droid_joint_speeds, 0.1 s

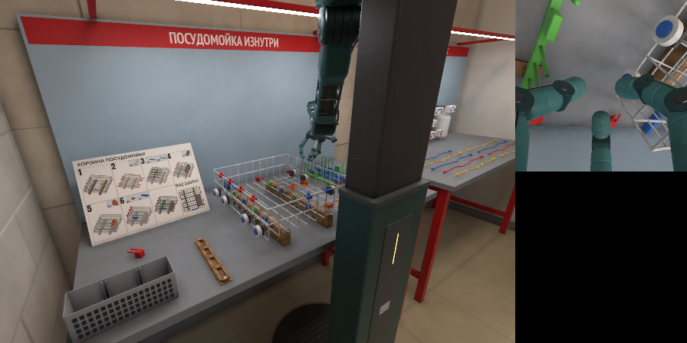R joints 36 23 81 -13 -96 -127, 428 -218 137, 0 42 -91, 1 91 42, 31, tips 0 -24 152, 20 12 152, -21 12 153. Torso joints 828. Base. Camera -478 595 505, 81 -47 -34, -51 -86 -4

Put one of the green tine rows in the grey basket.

[0.20, 0.12, -0.18, -0.37, 0.47, -0.16, 0.79, 0.000, 0.000, 0.000, 0.000, 0.000, 0.000, 0.000, 0.000, 0.000, 0.000, 0.000, 0.000, 0.00]
